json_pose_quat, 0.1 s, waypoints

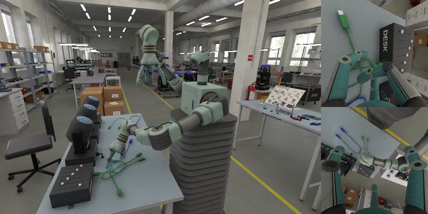R 379 56 1376, 0 0 -100, 0 100 0, 142, tips 0 -82 147, 71 41 147, -71 41 147. L 629 140 939, 51 38 -77, 62 46 64, 36, tips 0 -28 102, 21 -13 147, -22 -13 146. Base. Camera 574 932 1505, -27 -92 -29, -96 28 1
{"right": {"position": [0.379, 0.056, 1.376], "rotation": [0.002, -0.001, -1.000, 0.000], "gripper": 0.142, "thumb": [0.000, -0.082, 0.147], "index": [0.071, 0.041, 0.147], "middle": [-0.071, 0.041, 0.147]}, "left": {"position": [0.629, 0.140, 0.939], "rotation": [0.153, 0.423, 0.840, 0.304], "gripper": 0.036, "thumb": [0.000, -0.028, 0.102], "index": [0.021, -0.013, 0.147], "middle": [-0.022, -0.013, 0.146]}, "base": [0.000, 0.000, 0.000]}

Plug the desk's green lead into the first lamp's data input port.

{"right": {"position": [0.378, 0.056, 1.376]}, "left": {"position": [0.614, 0.161, 0.936], "rotation": [0.097, 0.267, 0.900, 0.331], "thumb": [0.000, -0.028, 0.101], "index": [0.020, -0.013, 0.147], "middle": [-0.022, -0.012, 0.146]}, "base": [0.000, 0.001, 0.000]}
